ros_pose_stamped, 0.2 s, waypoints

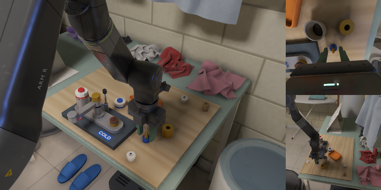R 529 59 43, 0 0 -100, 7 -100 0, 37. Base. Camera 119 -284 619, 59 52 -61, 66 -75 1
pose: {position: {x: 0.5285, y: 0.0590, z: 0.0429}, orientation: {x: 0.999, y: 0.033, z: 0.001, w: 0.002}}
gripper: {position: 0.0371}
base: {forward: 0.0000, left: 0.0000, turn_left: 0.000}

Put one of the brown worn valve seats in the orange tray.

pose: {position: {x: 0.5236, y: 0.0732, z: 0.0745}, orientation: {x: 0.999, y: 0.033, z: 0.003, w: -0.001}}
gripper: {position: 0.0441}
base: {forward: 0.0002, left: 0.0002, turn_left: 0.000}
